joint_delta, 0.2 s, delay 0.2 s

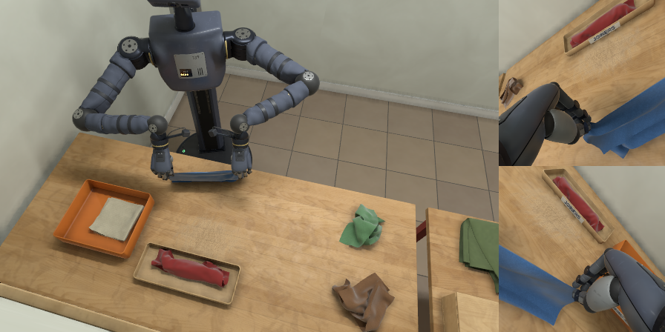R joints 69 39 -74 116 46 -93 78, 509 -122 130, -11 1 -99, 99 -12 -11, 0, tips 15 36 124, 21 50 126, 3 51 125, -12 47 121, -28 49 109. L joints 87 45 -94 111 58 -70 66, 539 146 131, -11 1 -99, -99 11 11, 0, tips 14 -38 124, 21 -49 125, 4 -49 126, -12 -47 121, -28 -49 109. Torso joints 682. Base. Camera 1196 131 1219, -53 5 -85, 11 99 -1

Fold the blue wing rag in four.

R478479494395510561443500t502515495i499491497m501496498r500500500l500500500 L472446487382528534442500t503485495i499508497m500504498r500500500l500500500 T503 B500500500
